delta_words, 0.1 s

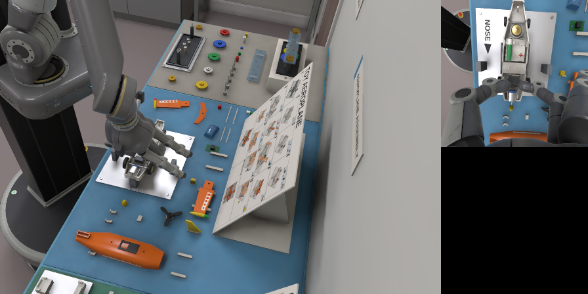R -156 807 679, 6 97 25, 97 0 -24, 14, tips 0 -20 158, 30 123 158, 0 17 160, -30 124 157. Base. Camera 887, 5 75 66, 100 -7 0

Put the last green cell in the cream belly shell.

R right 1 up 1 away 4 tipnear 1 open 9t500492500i500501499m500509500r500501500 B500500500
